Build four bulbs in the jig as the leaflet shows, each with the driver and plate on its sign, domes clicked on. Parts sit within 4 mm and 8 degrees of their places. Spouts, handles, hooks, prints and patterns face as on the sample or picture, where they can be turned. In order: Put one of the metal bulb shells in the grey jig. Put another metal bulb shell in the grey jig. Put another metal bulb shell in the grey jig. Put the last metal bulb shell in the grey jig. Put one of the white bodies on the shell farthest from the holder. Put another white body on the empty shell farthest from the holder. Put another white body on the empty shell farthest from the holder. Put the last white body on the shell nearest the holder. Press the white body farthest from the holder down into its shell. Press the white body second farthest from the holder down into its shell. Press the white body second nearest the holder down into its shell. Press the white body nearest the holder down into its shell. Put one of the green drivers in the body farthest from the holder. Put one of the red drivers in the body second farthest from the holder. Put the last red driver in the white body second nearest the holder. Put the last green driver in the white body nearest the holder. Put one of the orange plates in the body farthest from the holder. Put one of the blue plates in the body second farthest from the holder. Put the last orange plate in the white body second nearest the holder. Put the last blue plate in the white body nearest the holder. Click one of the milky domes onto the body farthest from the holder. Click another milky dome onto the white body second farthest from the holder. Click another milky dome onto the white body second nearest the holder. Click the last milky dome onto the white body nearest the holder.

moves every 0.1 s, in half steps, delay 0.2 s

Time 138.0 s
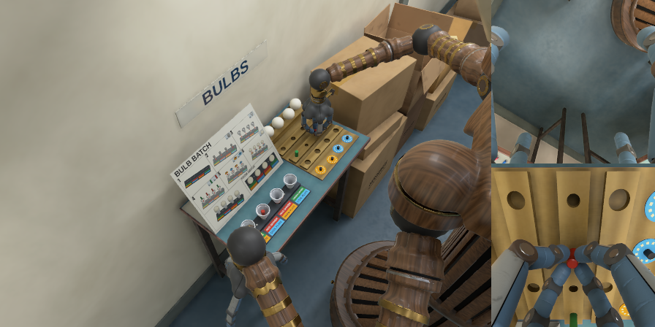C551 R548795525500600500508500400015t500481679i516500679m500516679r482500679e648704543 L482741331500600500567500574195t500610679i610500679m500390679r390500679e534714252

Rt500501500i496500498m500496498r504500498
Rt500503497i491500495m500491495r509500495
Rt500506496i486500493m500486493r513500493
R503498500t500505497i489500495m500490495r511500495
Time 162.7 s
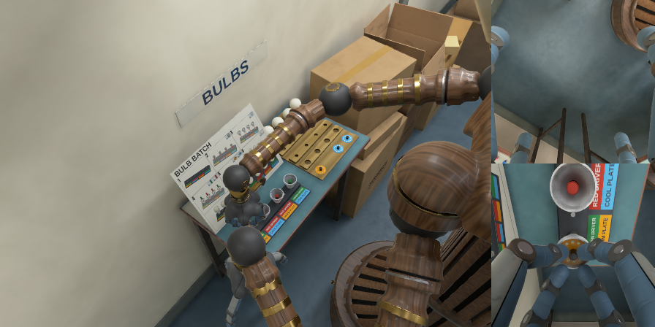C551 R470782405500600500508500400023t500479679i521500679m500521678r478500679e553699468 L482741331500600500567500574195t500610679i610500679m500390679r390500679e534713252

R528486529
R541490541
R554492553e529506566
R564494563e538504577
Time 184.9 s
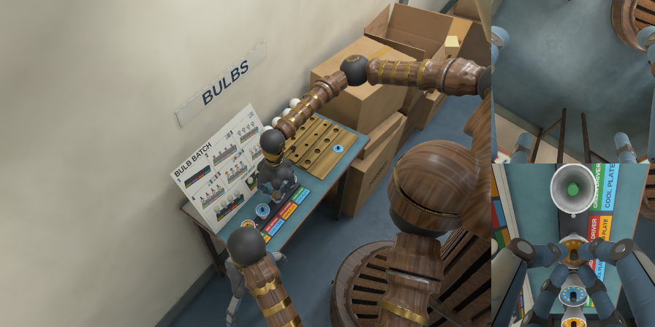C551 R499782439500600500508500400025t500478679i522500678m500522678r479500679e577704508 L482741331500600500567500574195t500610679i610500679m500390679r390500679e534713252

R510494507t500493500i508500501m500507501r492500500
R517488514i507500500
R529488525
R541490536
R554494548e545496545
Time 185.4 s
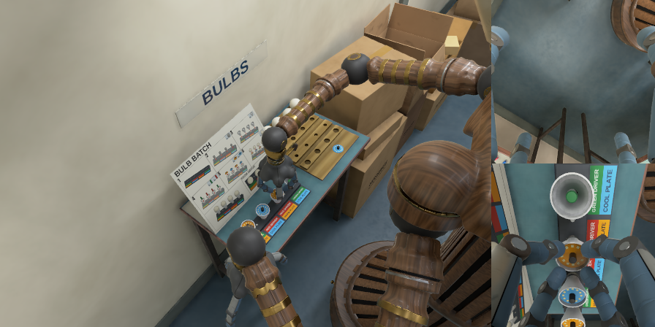C551 R501781441500600500508500400037t500472679i528500679m500528679r472500679e578704510 L482741331500600500567500574195t500610679i610500679m500390679r390500679e534713252

R564496557
R571498564
R577502570
R579504571e581500551
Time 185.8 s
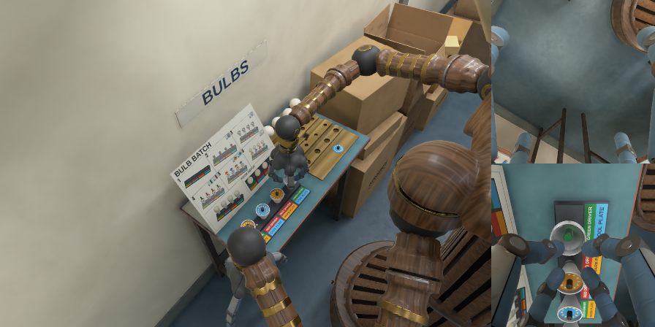C551 R513780452499600500508500400038t500471679i529500679m500529679r471500679e589703520 L482741331500600500567500574195t500610679i610500679m500390679r390500679e534714252

R577504570e581492548
R577504570
R577504570
R579506571
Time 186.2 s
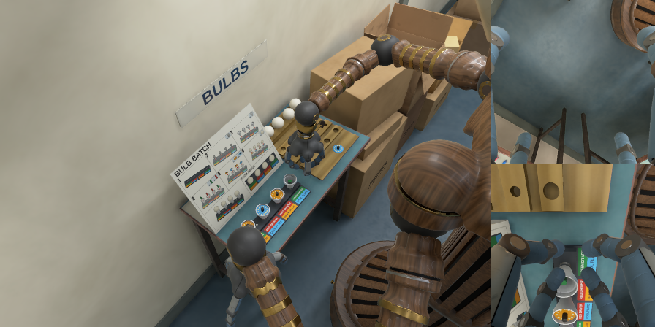C551 R530781467499600500508500400038t500471679i529500679m500529679r471500679e608703532 L482741331500600500567500574195t500610679i610500679m500390679r390500679e534714252

R579506571
R577506570e593486527
R576508568e596482524
R574512567
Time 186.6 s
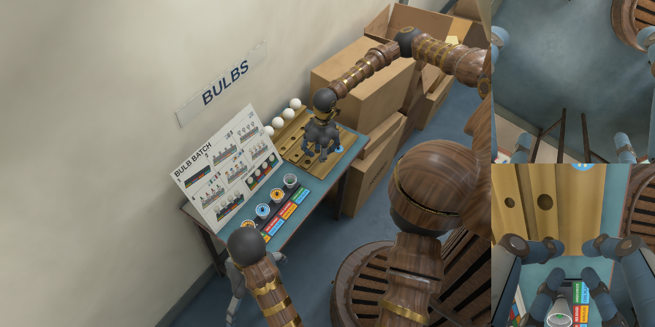C551 R545782481499600500508500400038t500471679i529500679m500529679r471500679e631703541 L482741331500600500567500574195t500610679i610500679m500390679r390500679e534714252

R571516564
R560520553
R548524542
R533526529
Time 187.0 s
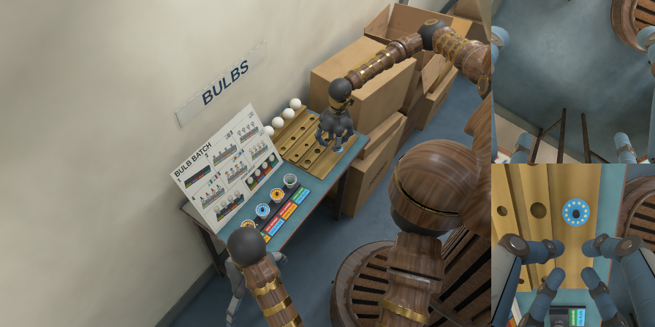C551 R562785498499600500508500400038t500471679i529500679m500529679r471500679e653701545 L482741331500600500567500574195t500610679i610500679m500390679r390500679e534714252

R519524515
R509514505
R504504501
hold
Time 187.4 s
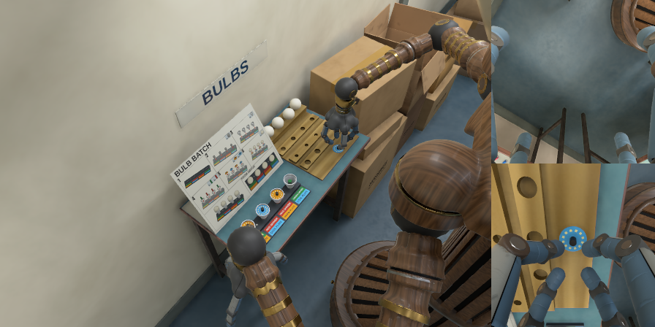C551 R568791503500600500508500400038t500471679i529500679m500529679r471500679e663702544 L482741331500600500567500574195t500610679i610500679m500390679r390500679e534714252

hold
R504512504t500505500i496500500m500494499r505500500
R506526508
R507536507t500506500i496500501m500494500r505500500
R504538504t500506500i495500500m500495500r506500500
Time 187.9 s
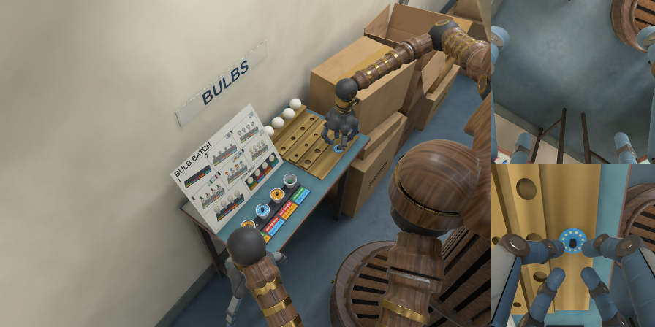C551 R569792503500600500508500400037t500472679i528500679m500528679r471500679e663703544 L482741331500600500567500574195t500610679i610500679m500390679r390500679e534714252

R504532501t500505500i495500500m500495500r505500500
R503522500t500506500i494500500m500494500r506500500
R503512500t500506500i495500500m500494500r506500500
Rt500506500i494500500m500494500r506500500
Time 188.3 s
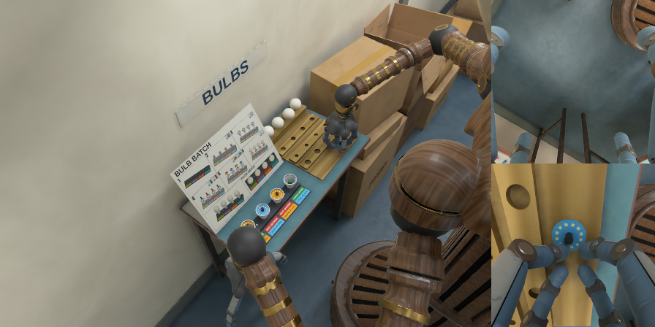C551 R569800505500600500508500400022t500480679i523500679m500521679r478500679e664706543 L482741331500600500567500574195t500610679i610500679m500390679r390500679e534714252

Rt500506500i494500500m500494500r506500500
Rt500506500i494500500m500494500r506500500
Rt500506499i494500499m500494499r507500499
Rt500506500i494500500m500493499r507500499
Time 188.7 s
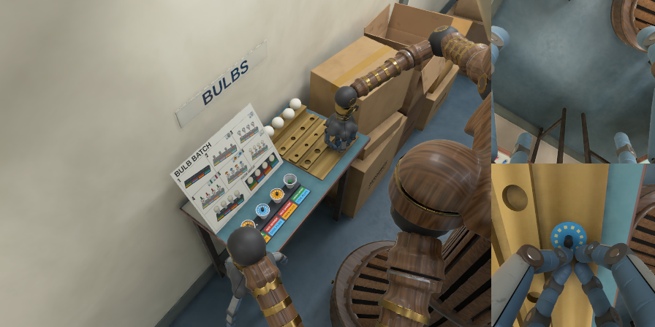C551 R569801505500600500508500400008t500487679i516500679m500514680r484500680e664707542 L482741331500600500567500574195t500610679i610500679m500390679r390500679e534714252

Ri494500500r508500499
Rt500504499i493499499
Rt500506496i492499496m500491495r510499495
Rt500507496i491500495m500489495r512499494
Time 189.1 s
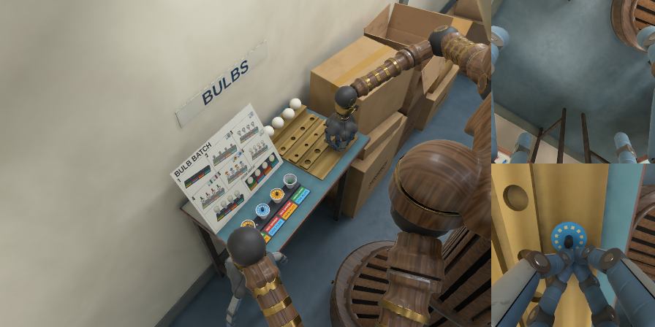C551 R569801505500600500508500400001t500491681i513501681m500511681r487501682e664707542 L482741331500600500567500574195t500610679i610500679m500390679r390500679e534714252

Rt500512493i485500491m500483491r517500490
Rt500515491i480500488m500478487r522500486
Rt500514492i481500489m500480488r521500487
R500492500t500508495i488500492m500487491r514500491
R500480500t500493498i503500497m500503496r498500496
R503468503t500484500i516500499m500515498r481500501
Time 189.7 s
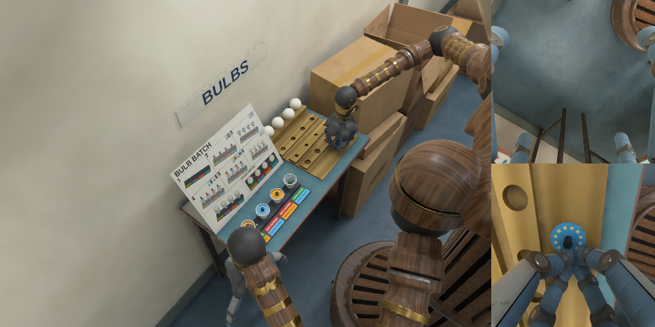C551 R569801505500600500508500400000t500491680i511500680m500510681r489500681e664707542 L482741331500600500567500574195t500610679i610500679m500390679r390500679e534714252

R507460507t500481500i517500500m500519500r482500499e503472508
R510462512t500485500m500516501r486500500
R512468519
R511480521i503500500
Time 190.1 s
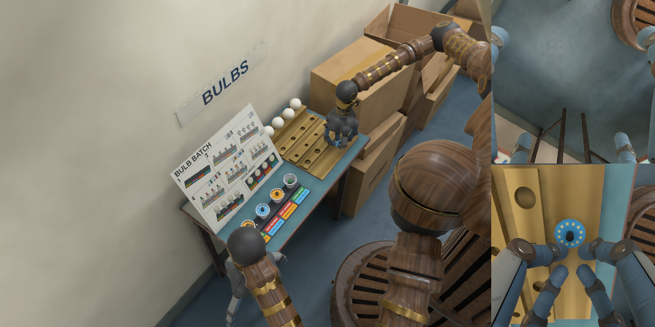C551 R570794506500600500508500400029t500475679i525500679m500523679r474500680e664703544 L482741331500600500567500574195t500610679i610500679m500390679r390500679e534714252

R509494517r499500500
R507500510m500501500
hold
R503500500
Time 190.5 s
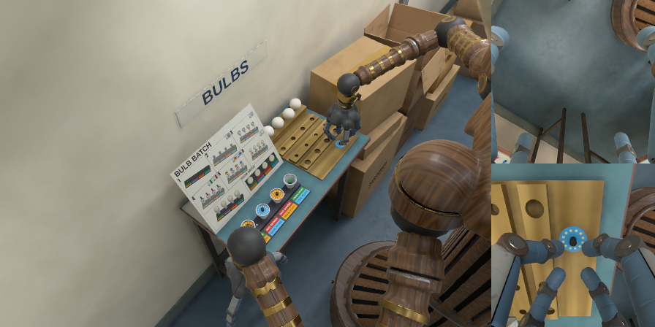C551 R572791510500600500508500400039t500470679i529500679m500529679r471500679e668700544 L482741331500600500567500574195t500610679i610500679m500390679r390500679e534714252

hold
Rt500501500i498500500m500499500r502500500
R503510503t500504500i495500500m500495500r505500500
R507522507i495500500r505500500
R507534507t500504500i494500500m500495500r506500500
R506540503t500504500i494500500m500495500r506500500
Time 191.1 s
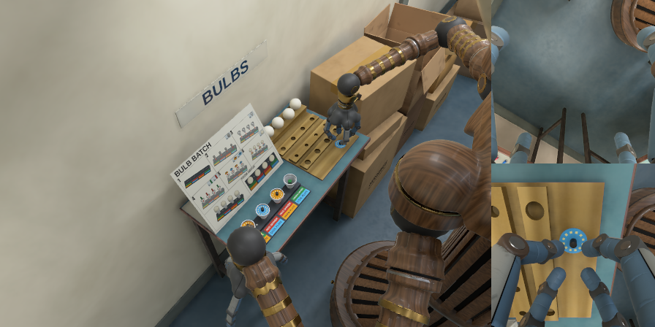C551 R572791510500600500508500400038t500471679i529500679m500529679r472500679e668700544 L482741331500600500567500574195t500610679i610500679m500390679r390500679e534714252

R503536500t500504500i494500500m500495500r506500500
R503526500t500504500i494500499m500495500r506500499
R503514500t500504500i494500499m500495499r506500499
Rt500504501i494500500m500495500r506500500
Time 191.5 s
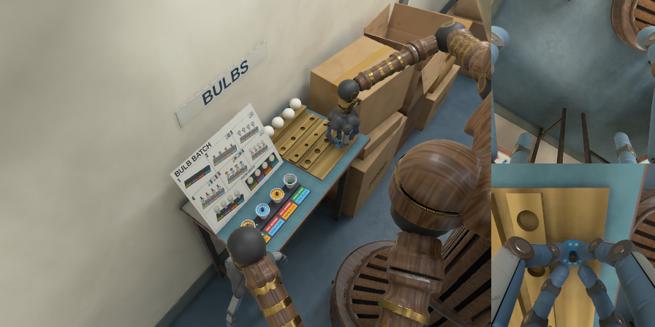C551 R573799511500600500508500400027t500476679i522500679m500523679r478500679e669704543 L482741331500600500567500574195t500610679i610500679m500390679r390500679e534714252

Rt500504500m500495500r505500500
Rt500505500i495500500m500495500r505500500
Rt500506500i500500499m500495500r501500500
Rt500505500i500500499m500497500
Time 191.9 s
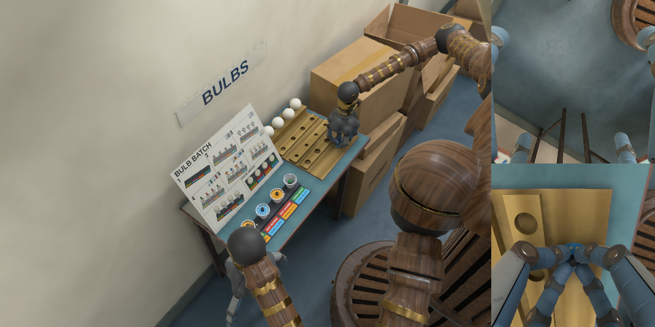C551 R573801511500600500508500400015t500482679i515500679m500517679r486500679e669705543 L482741331500600500567500574195t500610679i610500679m500390679r390500679e534714252

Rt500501500i498500499m500498499r503500499
Rt500504497i490500496m500493496r509500496
Rt500508494i484500491m500486491r516500491
Rt500512492i479500488m500481488r520500488
R503500500
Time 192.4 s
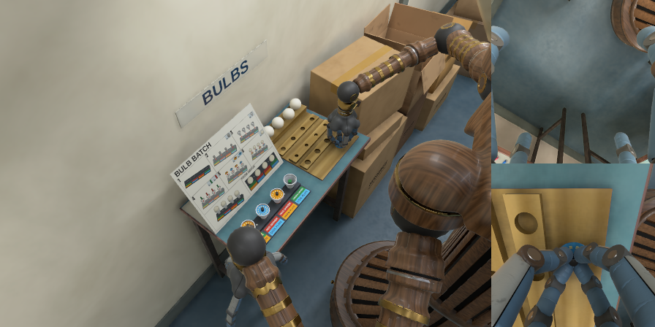C551 R573801511500600500508500400009t500486679i515500679m500514679r487500680e669705543 L482741331500600500567500574195t500610679i610500679m500390679r390500679e534714252

R503492500i481500489m500483490
R501480499
R500464497
R497454494
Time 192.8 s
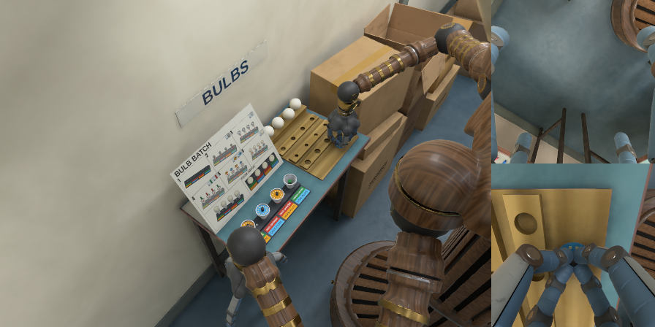C551 R573801511500600500508500400007t500487678i513500679m500513678r488500679e669705543 L482741331500600500567500574195t500610679i610500679m500390679r390500679e534714252

R487452485
R474456475
R462460464
R450466453e429492505
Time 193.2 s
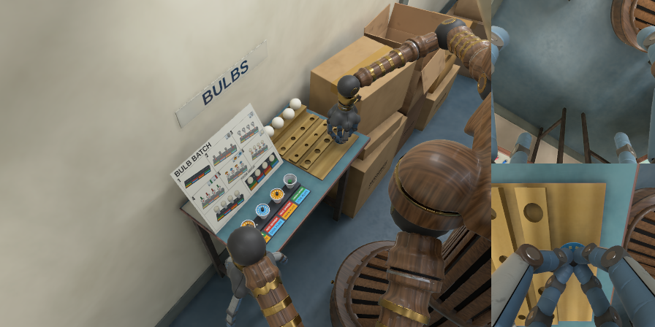C551 R571792509500600500508500400007t500487678i513500679m500513678r488500679e667701544 L482741331500600500567500574195t500610679i610500679m500390679r390500679e534714252

R442470442
R434472436
R430478431
R427482429
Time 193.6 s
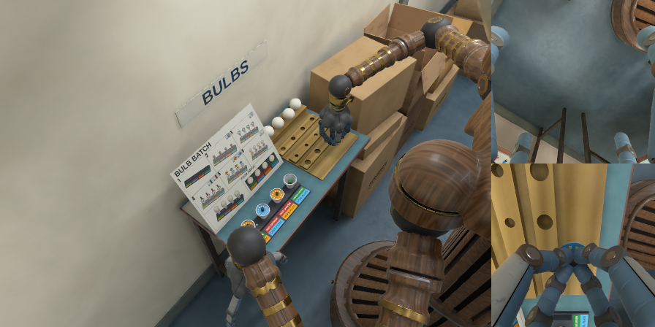C551 R560784499500600500508500400007t500487678i513500679m500513678r488500679e653699545 L482741331500600500567500574195t500610679i610500679m500390679r390500679e534714252

R427484429e395504478
R427484429e396498474
R426484430
R428486430
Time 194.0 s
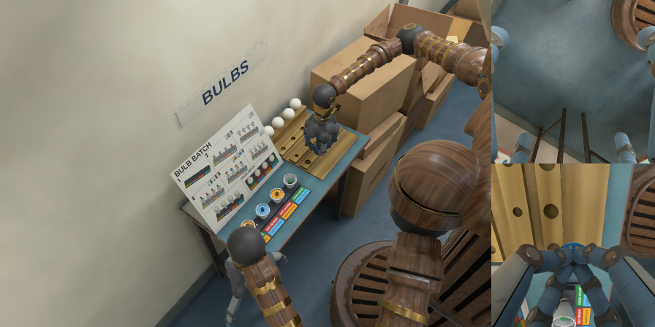C551 R544780484501600500507500400007t500487678i513500679m500513678r488500679e630701541 L482741331500600500567500574195t500610679i610500679m500390679r390500679e534714252

R430486431
R433488434e412496456
R442490442
R449492452
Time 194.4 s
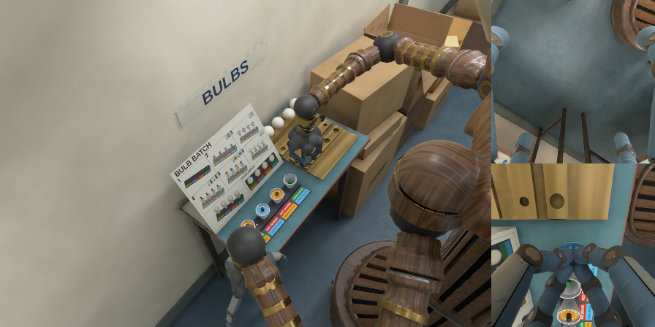C551 R527777468501600500508500400007t500487678i513500679m500513678r488500679e608701533 L482741331500600500567500574195t500610679i610500679m500390679r390500679e534714252

R462498464
R475502474
R487502485
hold
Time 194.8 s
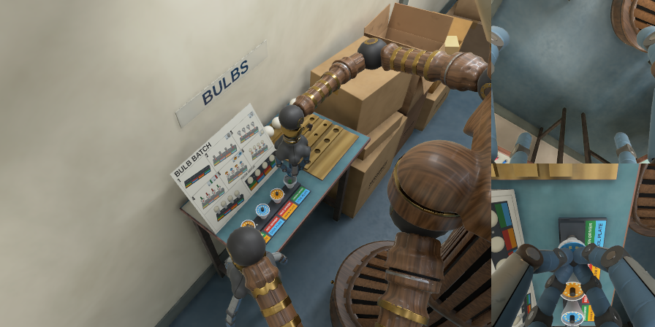C551 R516776458501600500508500400007t500487678i513500679m500513678r488500679e594701525 L482741331500600500567500574195t500610679i610500679m500390679r390500679e534714252

R503498500
hold
hold
R503508500
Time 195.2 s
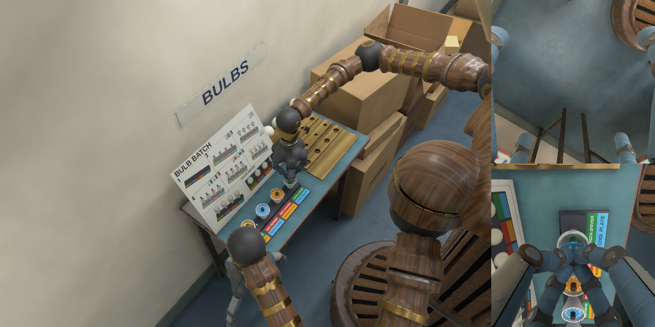C551 R513776455500600500508500400007t500487678i513500679m500513678r488500679e592701523 L482741331500600500567500574195t500610679i610500679m500390679r390500679e534714252

R503518503
R503522503
R503524500
R503522500e494504495
